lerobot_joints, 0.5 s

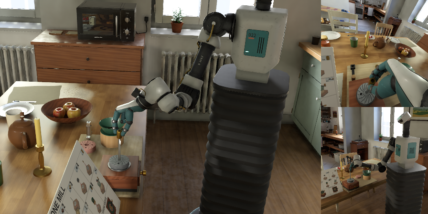R joints 17 13 96 -29 -100 102, 463 -429 240, 36 -11 -93, -27 -96 1, 13, tips 15 31 124, 24 59 126, 7 59 126, -10 42 57, -22 41 52. Torso joints 458. Base. Camera 1574 88 902, -87 -28 -41, -33 94 4
{"j1.pos": 16.5, "j2.pos": 13.0, "j3.pos": 95.9, "j4.pos": -29.4, "j5.pos": -100.3, "j6.pos": 101.9, "grip.pos": 13, "thumb_x.pos": 14.9, "thumb_y.pos": 31.3, "thumb_z.pos": 124.4, "index_x.pos": 23.6, "index_y.pos": 59.5, "index_z.pos": 126.2, "middle_x.pos": 6.6, "middle_y.pos": 58.8, "middle_z.pos": 125.8, "ring_x.pos": -10.1, "ring_y.pos": 42.2, "ring_z.pos": 57.2, "little_x.pos": -21.9, "little_y.pos": 41.2, "little_z.pos": 52.1, "t1.pos": 458.2, "forward.pos": 0.0, "left.pos": 0.0, "turn_left.pos": 0.0}

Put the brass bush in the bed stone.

{"j1.pos": 15.9, "j2.pos": 13.1, "j3.pos": 95.0, "j4.pos": -29.1, "j5.pos": -99.1, "j6.pos": 102.8, "grip.pos": 0, "thumb_x.pos": 15.9, "thumb_y.pos": 39.6, "thumb_z.pos": 122.3, "index_x.pos": 22.7, "index_y.pos": 53.9, "index_z.pos": 123.9, "middle_x.pos": 6.5, "middle_y.pos": 55.6, "middle_z.pos": 124.5, "ring_x.pos": -10.3, "ring_y.pos": 41.7, "ring_z.pos": 57.2, "little_x.pos": -21.5, "little_y.pos": 41.2, "little_z.pos": 52.2, "t1.pos": 458.2, "forward.pos": 0.1, "left.pos": -0.1, "turn_left.pos": 0.0}
